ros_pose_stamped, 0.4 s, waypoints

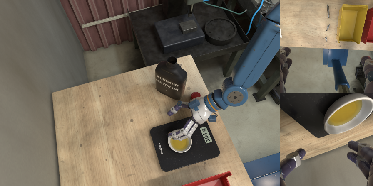R 599 -401 86, 79 -1 -62, 21 94 26, 79, tips 0 -48 145, 12 47 146, -12 47 146. L 547 225 459, 0 0 -100, 0 -100 0, 126, tips 0 75 145, 12 -74 147, -12 -74 147. Camera 716 -167 838, -5 -46 -89, -96 26 -8
right_pose: {position: {x: 0.5985, y: -0.4011, z: 0.0863}, orientation: {x: 0.156, y: 0.886, z: 0.072, w: 0.431}}
right_gripper: {position: 0.0786}
right_thumb: {thumb_x: 0.0000, thumb_y: -0.0484, thumb_z: 0.1452}
right_index: {index_x: 0.0115, index_y: 0.0475, index_z: 0.1464}
right_middle: {middle_x: -0.0115, middle_y: 0.0472, middle_z: 0.1463}
left_pose: {position: {x: 0.5473, y: 0.2248, z: 0.4592}, orientation: {x: 1.000, y: 0.000, z: -0.001, w: 0.000}}
left_gripper: {position: 0.1261}
left_thumb: {thumb_x: 0.0000, thumb_y: 0.0752, thumb_z: 0.1454}
left_index: {index_x: 0.0115, index_y: -0.0741, index_z: 0.1465}
left_middle: {middle_x: -0.0115, middle_y: -0.0741, middle_z: 0.1465}

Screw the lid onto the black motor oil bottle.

right_pose: {position: {x: 0.5996, y: -0.3978, z: 0.0792}, orientation: {x: 0.107, y: 0.934, z: 0.114, w: 0.322}}
right_gripper: {position: 0.0785}
right_thumb: {thumb_x: 0.0000, thumb_y: -0.0487, thumb_z: 0.1453}
right_index: {index_x: 0.0115, index_y: 0.0478, index_z: 0.1468}
right_middle: {middle_x: -0.0115, middle_y: 0.0469, middle_z: 0.1461}
left_pose: {position: {x: 0.5488, y: 0.2247, z: 0.4593}, orientation: {x: 1.000, y: 0.000, z: -0.001, w: 0.000}}
